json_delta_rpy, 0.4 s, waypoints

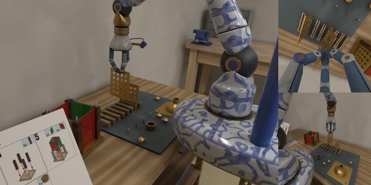R 510 4 220, 0 -1 -100, 7 100 -1, 0, tips 0 -8 146, 5 4 145, -5 4 146. Base. Camera -58 820 542, 46 -80 -39, -85 -52 6

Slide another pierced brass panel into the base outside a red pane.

{"arm": {"position": {"x": -15.0, "y": 74.4, "z": 57.7}, "rotation": {"roll": -1.8, "pitch": -2.7, "yaw": -19.8}, "grip": 0.17, "thumb": {"thumb_x": 0.0, "thumb_y": 22.5, "thumb_z": -14.7}, "index": {"index_x": -24.9, "index_y": -15.7, "index_z": -21.4}, "middle": {"middle_x": 25.4, "middle_y": -15.8, "middle_z": -22.4}}, "base": {"forward": 0.0, "left": 0.1, "turn_left": 0.0}}
